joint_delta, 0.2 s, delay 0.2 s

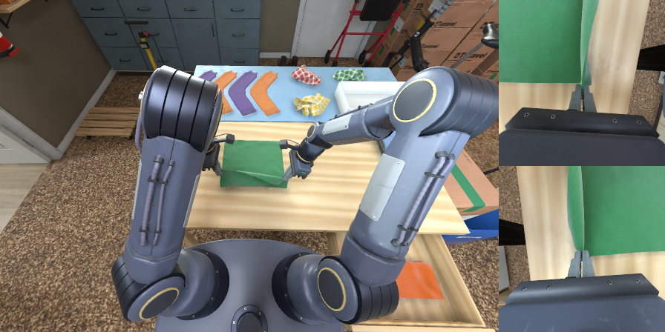R joints -8 39 -11 108 10 40 -97, 418 -126 871, -12 34 -93, 99 1 -12, 3. L joints -45 52 -56 107 41 54 -118, 421 128 894, -12 -21 -97, -99 1 12, 3. Torso joints 527. Base. Camera 43 2 1527, 54 2 -84, 3 -100 0

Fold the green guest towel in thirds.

R518610500328492688525497 L601614532306472678555501 B500500500
